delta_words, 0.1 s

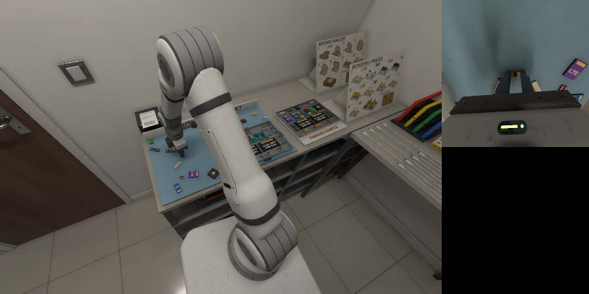R -188 671 499, 0 100 0, 54 0 -84, 21. Base. Head -17 52. Camera 697, 0 78 62, 100 0 0

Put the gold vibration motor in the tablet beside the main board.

R right 1 up 18 close 6 B500500500
